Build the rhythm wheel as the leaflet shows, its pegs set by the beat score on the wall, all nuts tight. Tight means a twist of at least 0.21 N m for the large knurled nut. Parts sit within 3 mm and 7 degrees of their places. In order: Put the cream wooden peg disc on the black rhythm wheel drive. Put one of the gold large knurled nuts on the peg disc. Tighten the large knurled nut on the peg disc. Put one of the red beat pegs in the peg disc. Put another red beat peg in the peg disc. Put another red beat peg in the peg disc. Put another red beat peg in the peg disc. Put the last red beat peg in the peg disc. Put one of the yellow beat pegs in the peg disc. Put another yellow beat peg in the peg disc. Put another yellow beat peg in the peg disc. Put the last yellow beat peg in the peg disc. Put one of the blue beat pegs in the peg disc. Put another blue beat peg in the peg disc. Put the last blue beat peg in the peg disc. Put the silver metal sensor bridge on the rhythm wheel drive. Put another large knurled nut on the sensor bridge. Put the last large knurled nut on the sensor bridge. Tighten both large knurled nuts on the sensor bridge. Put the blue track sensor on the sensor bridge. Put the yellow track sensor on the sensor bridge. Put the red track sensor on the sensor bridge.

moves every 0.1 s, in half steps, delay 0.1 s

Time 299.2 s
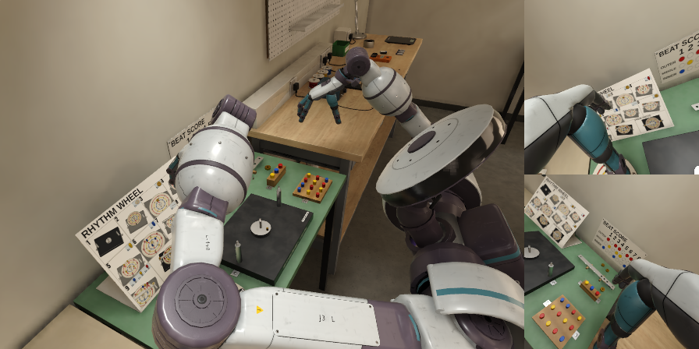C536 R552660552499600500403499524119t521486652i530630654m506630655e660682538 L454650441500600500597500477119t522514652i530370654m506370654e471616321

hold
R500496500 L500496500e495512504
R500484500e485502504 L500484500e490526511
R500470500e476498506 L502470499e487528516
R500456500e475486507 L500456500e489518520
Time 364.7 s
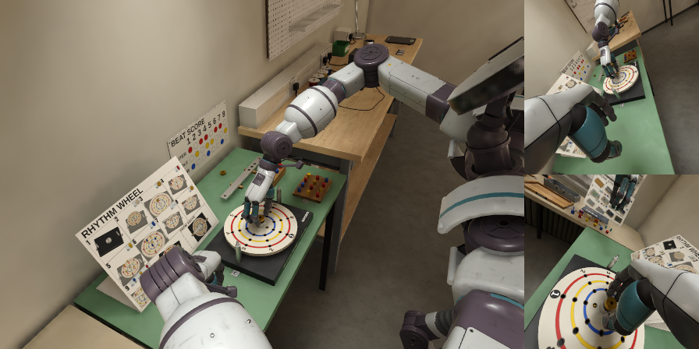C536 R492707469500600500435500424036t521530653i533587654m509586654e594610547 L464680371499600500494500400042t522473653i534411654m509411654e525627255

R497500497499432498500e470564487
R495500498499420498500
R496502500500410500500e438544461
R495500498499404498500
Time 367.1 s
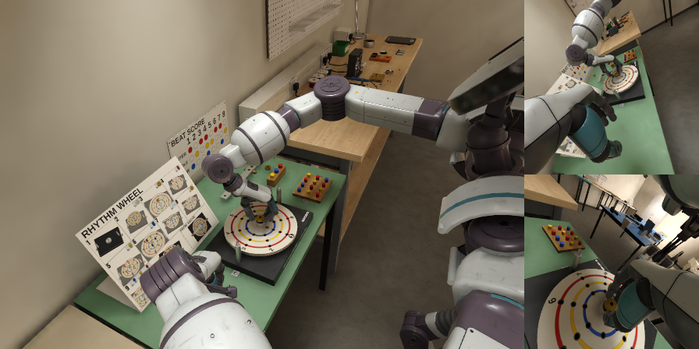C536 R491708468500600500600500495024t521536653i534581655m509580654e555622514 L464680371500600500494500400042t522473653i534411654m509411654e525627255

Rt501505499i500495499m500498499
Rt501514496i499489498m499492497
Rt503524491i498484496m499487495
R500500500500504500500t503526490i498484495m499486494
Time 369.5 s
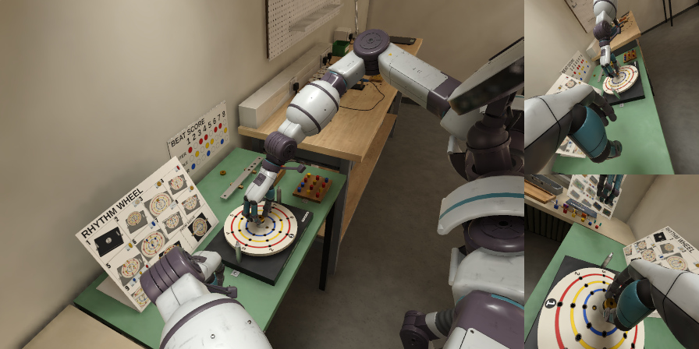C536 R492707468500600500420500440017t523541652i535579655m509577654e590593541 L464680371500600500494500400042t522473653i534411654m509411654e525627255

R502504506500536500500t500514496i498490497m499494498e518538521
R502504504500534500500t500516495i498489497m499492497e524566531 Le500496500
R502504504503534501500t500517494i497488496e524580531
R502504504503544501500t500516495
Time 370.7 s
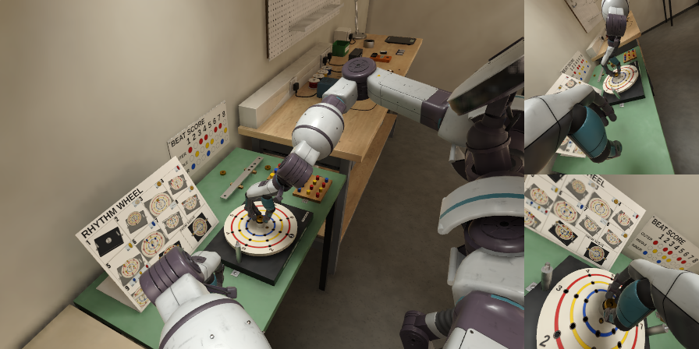C536 R492708467499600498422501563016t523541652i534578654m508576653e581617539 L464680371500600500494500400042t522473653i534411654m509411654e525627255

R499500498504600498500t499517494m500495498
R499500498504594498500e430518434
R500500500504562498500e454504454
R500498500504526498500
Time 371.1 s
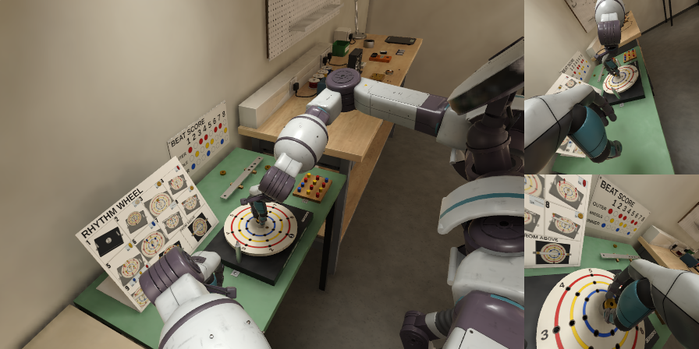C536 R492708467499600499481501598016t522540652i534578654m508576654e566621526 L464681371500600500494500400042t522473653i534411654m509411654e525627255

R503498501
Rt500519494m500494498
Rt500515495i499491497m500495498
Rt500506498i499497499m500498499
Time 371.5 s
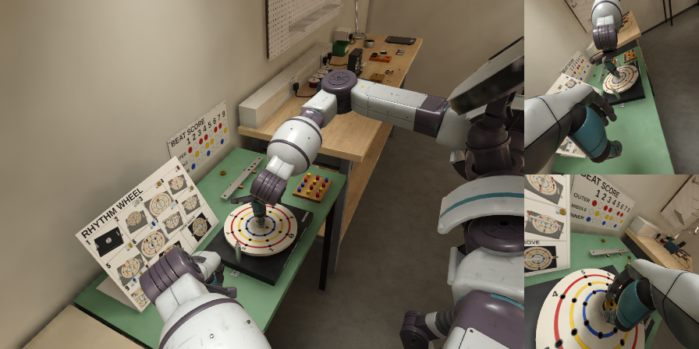C536 R492708467499600500493500600016t521540652i534578654m508576654e563621523 L464680371500600500494500400042t522473653i534411654m509411654e525627255

Rt500499500i500501500m500501500
hold
Rt500499500i500501500m500501500
Rm500501500
Rt499498500i499502500m500503500
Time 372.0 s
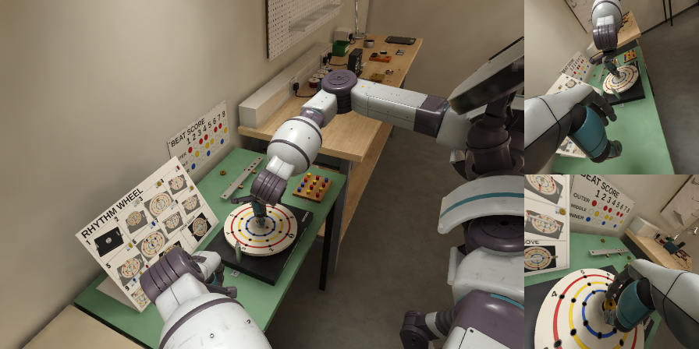C536 R492708467500600500493500600020t522538652i534580654m508577654e563621523 L464680371500600500494500400042t522473653i534411654m509411654e525627255

Rt499494500i499506500m500507500
Rt499492501i499507500m500507501
Ri500505500
Ri500501500m501503500
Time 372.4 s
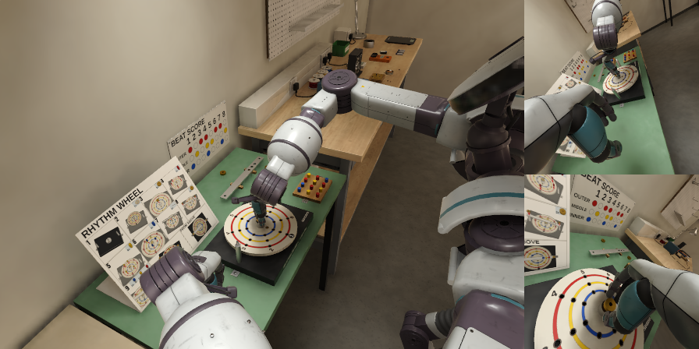C536 R492708467500600500492500600031t521533653i533585654m508583654e563621523 L464680371500600500494500400042t522473653i534411654m509411654e525627255

hold
R500500500500496500500
R501500502499466498500t501500500
R502500504499428498500e542466541
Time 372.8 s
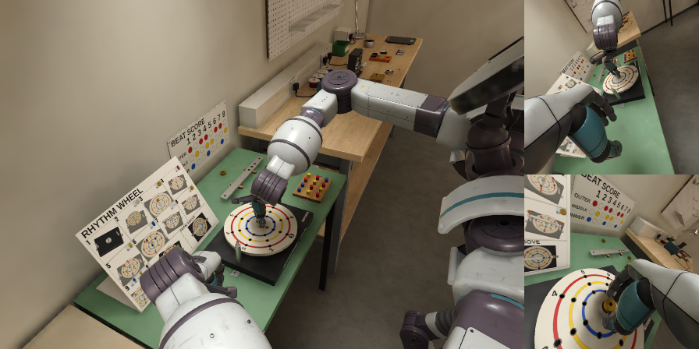C536 R492708467500600500491500600036t521530653i533586654m509586654e563621523 L464680371500600500494500400042t522473653i534411654m509411654e525627255

R503500503498406501500
R506500504498400501500e573462562
R504502505498400501500
R502500504498398501500e586472563
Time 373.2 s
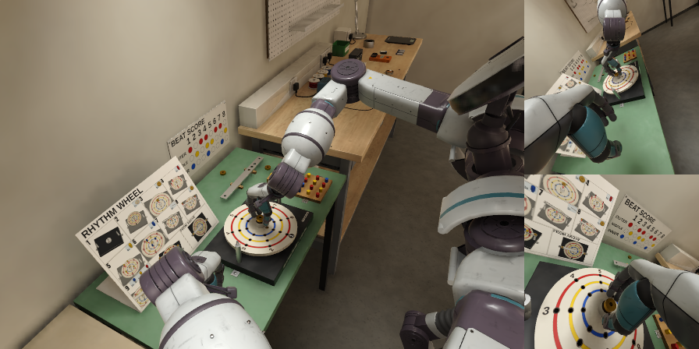C536 R492708467501600500438500579036t522530653i533586654m509586654e573614533 L464680371500600500494500400042t522473653i534411654m509411654e525627255

R502502504497398499500
R500498504496400500500e576474546
R502500504496406500500
R500498504496412500500e543456519
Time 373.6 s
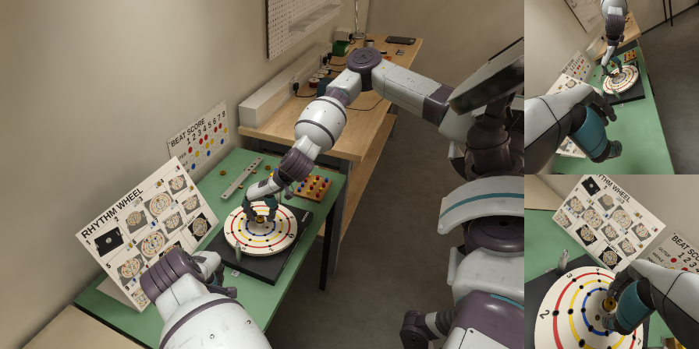C536 R492708468501600501402501520036t522530653i533586654m509586654e588609543 L464680371500600500494500400042t522473653i534411654m509411654e525627255

R500500504496424500500
R497498503496444500500
R498502501497458499500e492456486 Le498500501
R498500501497464499500
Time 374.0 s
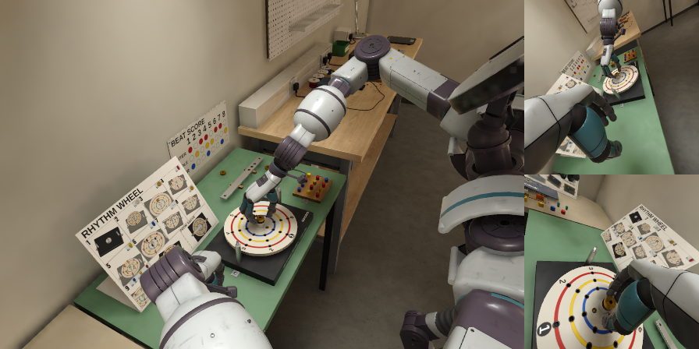C536 R493708469500600501405501467036t522530653i533586654m509586654e593600544 L464680371500600500494500400042t522473653i534411654m509411654e525626255

R499500503497464499500
R498498501498464501500e496490495
R497500499500462500500e510544518
R497500499499460498500e523592534
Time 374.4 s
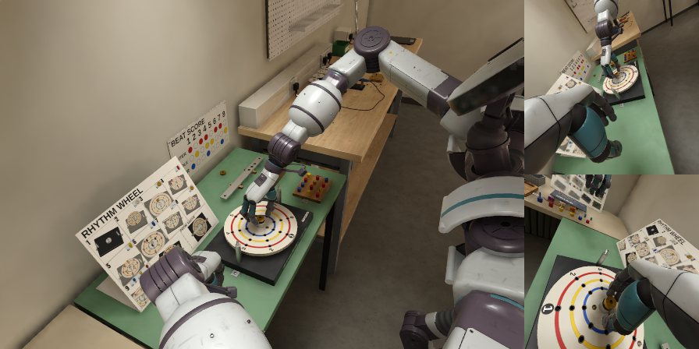C536 R492708469500600500417500444036t522530653i533586654m509586654e591593541 L464680371500600500494500400042t522473653i534411654m509411654e525626255

R503504501497458497500
R499496503497458499500
R499500498497454499500
R497500497500442500500
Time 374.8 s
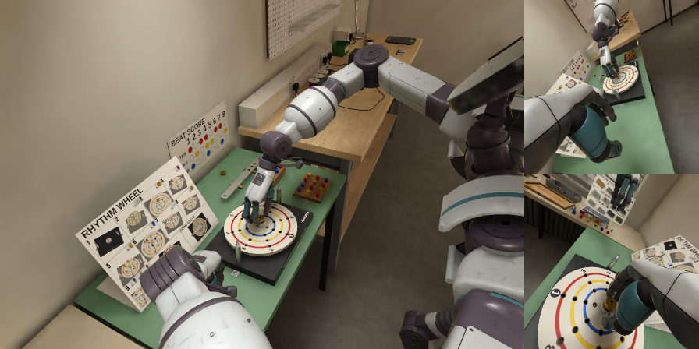C536 R492708469500600500436500423036t522530653i533586654m509586654e594610547 L464680371500600500494500400042t522473653i534411654m509411654e525626255

R496502500500430500500e467564484
R496502500499418498500
R495500498499408498500e434542459
R495500498499402498500
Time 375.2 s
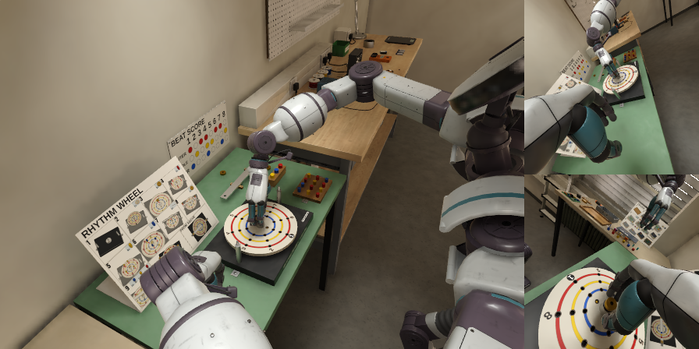C536 R491708469499600500478500402036t522530653i533586654m509586654e589623544 L464680371499600500494500400042t522473653i534411654m509411654e525626255

R494498496501400497500e411516434
R496500495503400497500
R496500495504400498500e413494424
R498504496504400498500e417480425
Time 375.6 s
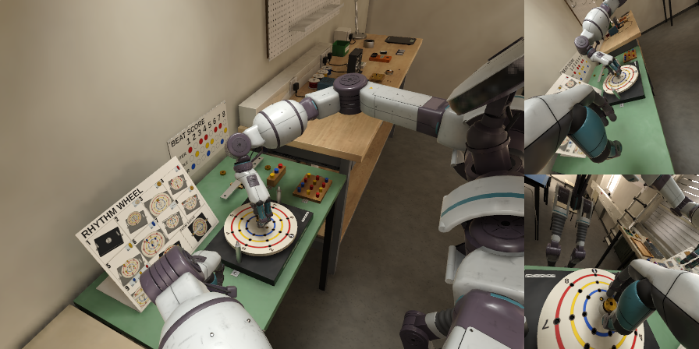C536 R491707469499600498546499411036t522530653i533586654m509586654e573628533 L464680371500600500494500400042t522473653i534411654m509411654e525626255

R497500499504400498500e425470426
R499500498506400498500
R498498496506400499500e447476438
R499500498506424499500
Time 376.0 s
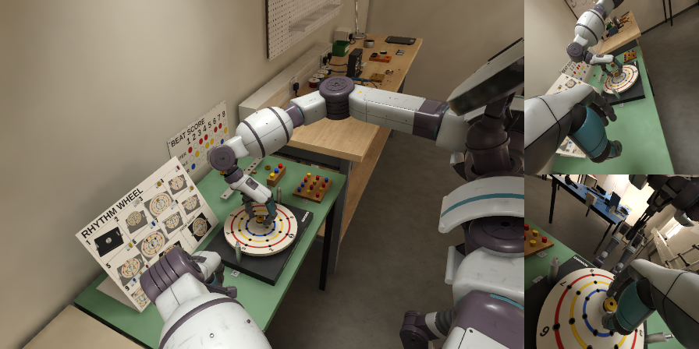C536 R491708468499600497592500462036t522530653i533586654m509586654e560625520 L464680371500600500494500400042t522473653i534411654m509411654e525626255

R498498501506462499500
hold
R499500503
hold
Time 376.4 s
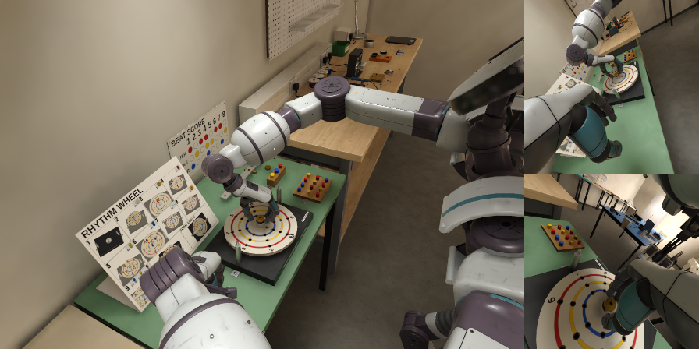C536 R491708467500600499600500495036t522530653i533586654m509586654e555623514 L464680371500600500494500400042t522473653i534411654m509411654e525626255

R500500500500500500500
Rt500503500i500498500m500499500
Rt500505500i500495500m500495500
Rt500505500i500492500m500492500
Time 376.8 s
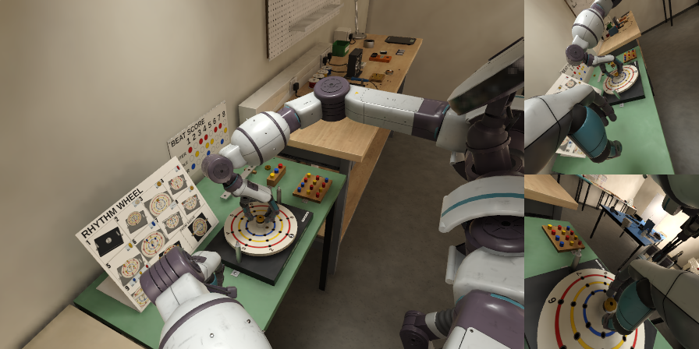C536 R491708468500600500600500495036t522530653i533586654m509586654e555623514 L464680371500600500494500400042t522473653i534411654m509411654e525626255

Rt500505500i500495500m500496500
Rt500504500i501500500m500496500
Rt500504500i500501500m500501500
Rt500502499i500497499m500499500
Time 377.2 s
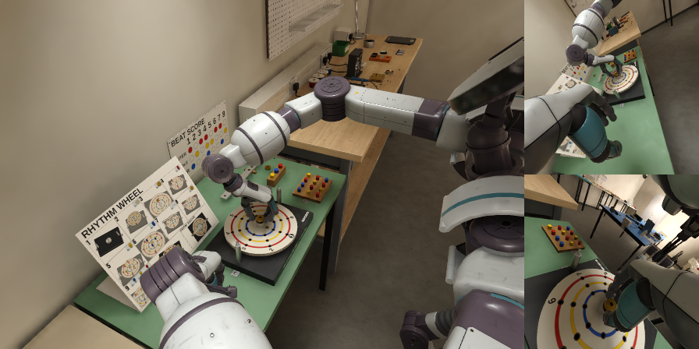C536 R491708468500600500600500495024t522536653i534581655m509580654e555623514 L464680371500600500494500400042t522473653i534411654m509411654e525626255

Rt501511497i499492498m499495498
Rt502521493i498486497m499489496
Rt502524491i498485496m499487495
R498500501500508500500t502521492i498487496m500490496
R498500501500542500500t502516495i499490497m500493497e514506518
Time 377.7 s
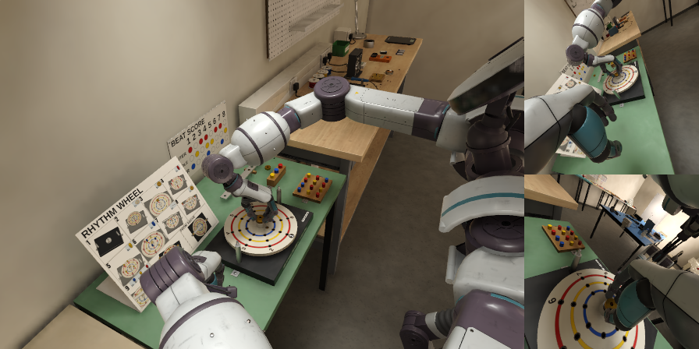C536 R491708468500600500600500495017t522541652i534579655m509578654e555623514 L464680371500600500494500400042t522473653i534411654m509411654e525626255

R499500503501578502500t502515495
R500500504501598502500t502517494i498488496m499492497e548514556
R500500504498600501500t502520493i498487496m499491496e557510562
R500500504498600501500t502522492i497486496m499490496
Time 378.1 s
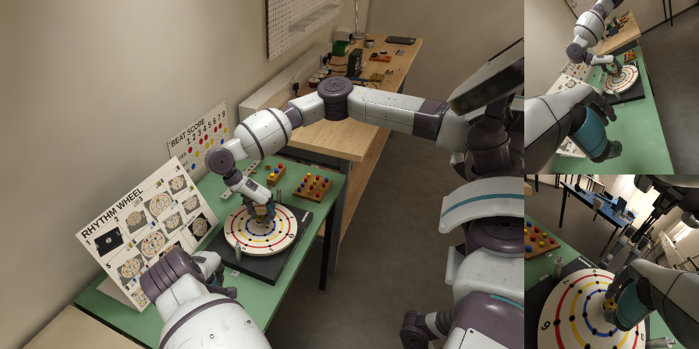C536 R491708468500600501588501452017t522541652i534579655m509578653e560625520 L464680371500600500494500400042t522473653i534411654m509411654e525626255

R502500504498602501500t502521492e577504573
R502500504499602503500
R503500503497600503500e587486571
R503500503497600503500
